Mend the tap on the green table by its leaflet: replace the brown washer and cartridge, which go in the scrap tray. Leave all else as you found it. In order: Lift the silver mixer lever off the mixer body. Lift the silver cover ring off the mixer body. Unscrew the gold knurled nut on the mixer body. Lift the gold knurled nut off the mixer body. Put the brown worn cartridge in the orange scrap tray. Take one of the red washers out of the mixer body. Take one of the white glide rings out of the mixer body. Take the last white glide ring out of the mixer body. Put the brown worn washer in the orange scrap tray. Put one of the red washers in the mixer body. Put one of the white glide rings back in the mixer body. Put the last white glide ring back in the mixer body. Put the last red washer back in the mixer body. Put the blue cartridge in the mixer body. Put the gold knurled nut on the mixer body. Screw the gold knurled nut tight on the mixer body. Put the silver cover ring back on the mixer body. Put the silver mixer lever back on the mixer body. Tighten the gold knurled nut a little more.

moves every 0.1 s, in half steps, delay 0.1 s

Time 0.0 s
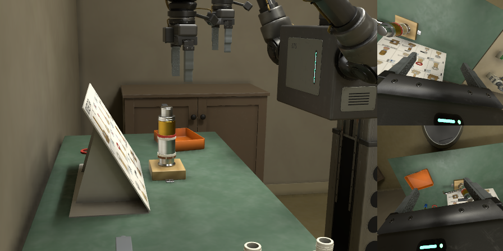C512 R527520640500600500526500404110e551434702 L496531542500600500527500404110e560459535

hold
B503500494
B510500479
R499500501 B520499460
L492502506 B526499448
B527499447
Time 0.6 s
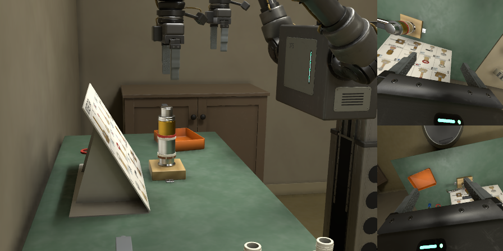C512 R520520649500600500515500401110e552433707 L478531555500600500516500401110e544459540

B521499458
L504498498 B512500475
hold
L514494491
L507498493
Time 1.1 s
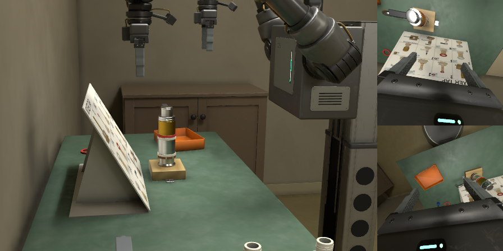C512 R517520655500600500509500400110e552434712 L469531564500600500509500400110e530459546

hold
hold
hold
hold
hold
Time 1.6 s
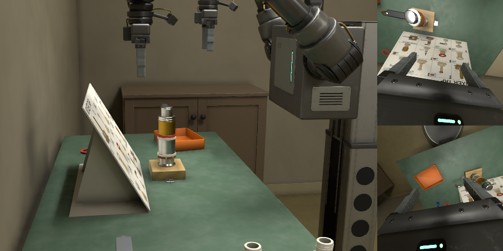C512 R517520655500600500509500400110e552434712 L469531563500600500509500400110e531459545

hold
hold
hold
R488506495500508500462e479508497 L505506507500526500462
R477514487500518500500e456518492 L512512511500558500500
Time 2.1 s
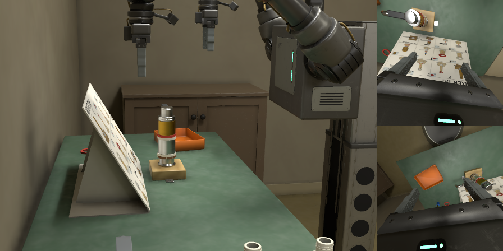C512 R516520655500600500508500400105e551434711 L469531564500600500506500400110e531459545

R459526476500534500500e429532486 L516518518500594500500
R448534471500546500500e422536475 L516522521500616500500e508492494
R439540466498558496500e423538465 L517522523500628500500e505498491
R438542465497564492500 L518522522500632500500e500504489
R437542462494570486500 L518520519500634500500e498508490
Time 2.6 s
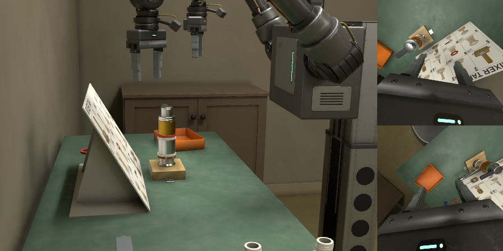C512 R505528648503600499471500404072e535442705 L473536568500600500426500433072e533457543

R436542460491574481500 L518520519500634500500e497510489
R436542458483576477500 L515518519500634500500e497506492
R434542456478578474500 L516520521499634499500e495506493
R434542456471580476500 L516518521499634499500e500502497
R433540455466580477500 L516518521500634500500e497506494
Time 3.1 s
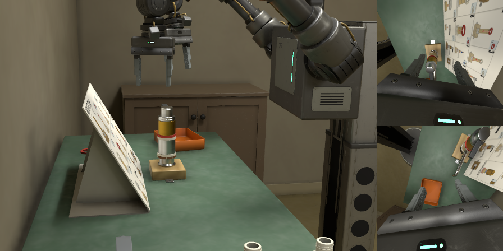C512 R490538637516597480421501439072e516458706 L477541572500600499406500534072e532459541

R431538453464580483500 L515516519499634501500e501500496
R430536452461578489500 L515518519496634504500e500504489
R427536452464576494500 L512518516492630517500
R426536457466574499500 L508518518491628530500
R425536458472570501500 L504516520498624547500
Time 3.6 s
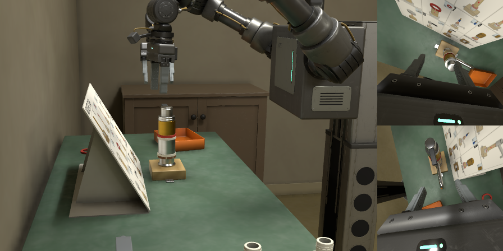C512 R473547627502585448400501497072e505479718 L480545577489599499484500599072e534459538

R427534461478566504500 L505514524507620552500
R433532463486556503500 L508512529521618554500
R443528467493546505500 L511512532528618550500e541568361
R456522476496532504500 L517516535533616538500e531588371
R468514484497522503500 L521516536531612528500e518590400
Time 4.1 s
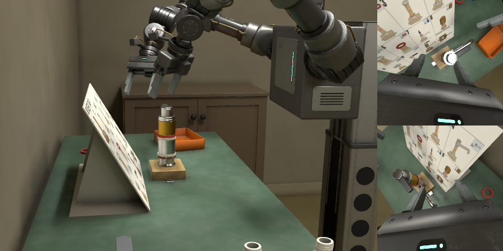C512 R458555619477579444408500539072e500488715 L482549584466586537573500569072e542469512

R483508495499512501500 L522514529523594516500e502570442
L518510522515570508500e492542476
L510506512507540501500
L506502505
hold
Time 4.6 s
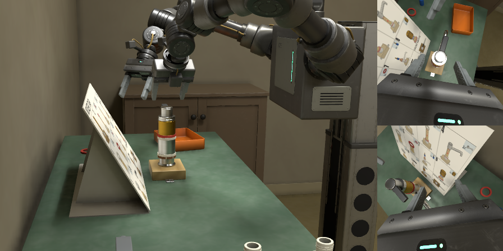C512 R456556619473579445410500544072e499489713 L485551589485579560597500525072e542478504

hold
hold
L496526516
L494548530
R500500500 L492562539
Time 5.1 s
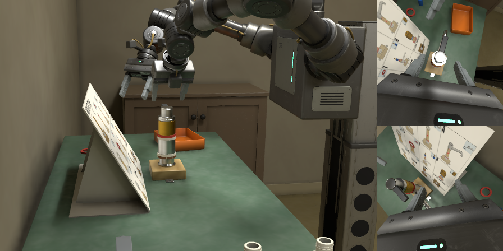C512 R456556618473579445410500544072e499489713 L485555591485579560597500525072e539480506

L492552533
L495534520
L500514508
hold
hold
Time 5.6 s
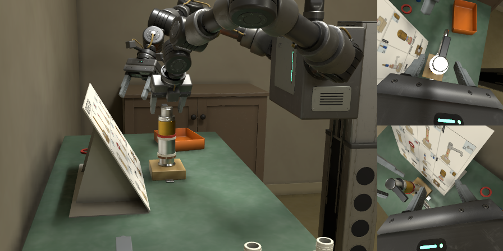C512 R456556618473579445410500544072e499489713 L484562595485579560597500525072e534484509

hold
L500500500500500500460
L500500500500500500460
L500498500500500500460
L500498500500500500460
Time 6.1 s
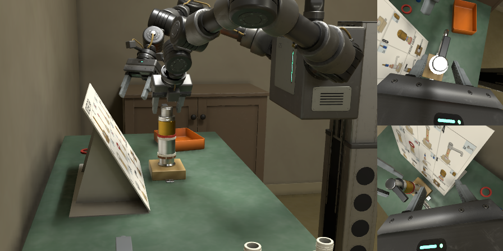C512 R456556618473579445410500544072e499489713 L484562595485579560597500525039e534484509

L500500500500500500460
L500500500500500500465
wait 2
L500488500
L500464500
L500442500e519462506
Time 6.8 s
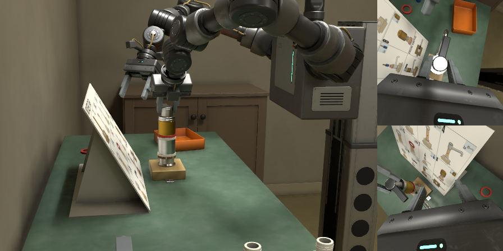C512 R456556618473579445410500544072e499489713 L484560595485579560597500525035e535483509

L501432501e522456506
R508496500 L512446484e531468490
R521492498 L531472455
R539488495 L550502424
R560482490 L564522407e569542416
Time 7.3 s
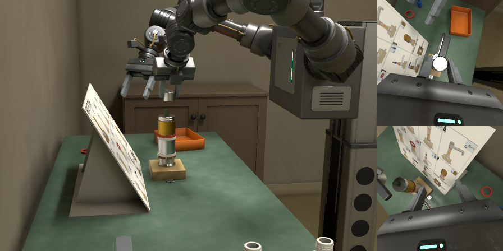C512 R459555618473579444410500544072e500488714 L488550589484579560597500525035e544478503

R575480490 L565536402e573554415
R580480489 L564546407e573568418
R583484489 L561554410499500499500e575570427
R584488488 L558562413e576570434
R584492482 L557568414e577578440
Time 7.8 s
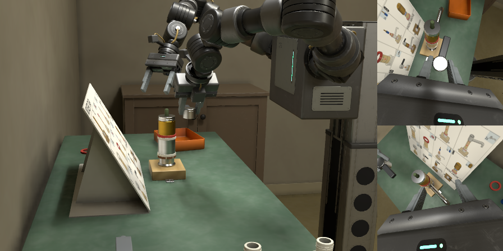C512 R478551616473579445410500544072e502482715 L503561567484579560597500525035e562493484

R580496478 L557572417e577576448
R565504473 L556576418e577574457
R548514468 L552580423e575570466
R522524461 L548586427
R498534452 L545590430
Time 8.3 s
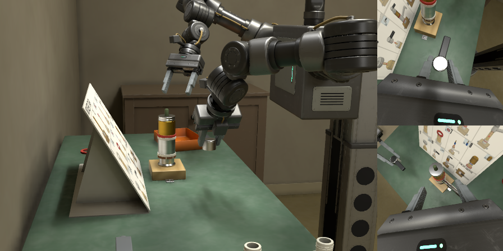C512 R492552609473579445410500544072e502479706 L516579548485579560597500525035e579510475

R478542444e482528443 L542596436
R470546440e482534440 L540600439
R469546442e485536443 L531596455e527540495
R472540447 L517584475e506538500
R478534458 L507566493e490526499
